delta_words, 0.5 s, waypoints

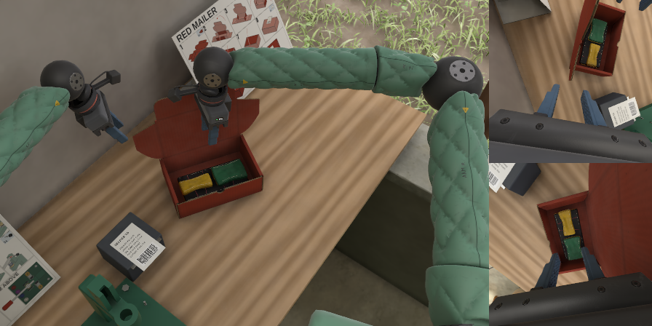R -91 930 763, -11 99 -5, -36 1 93, 40. L -311 923 765, 37 92 11, 37 -4 -93, 40. Base. Camera 1149, 0 81 59, 100 0 0

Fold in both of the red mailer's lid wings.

R right 158 up 7 away 89 tipnear 6 tipleft 12 L right 1 away 1 tipaway 0 B500500500
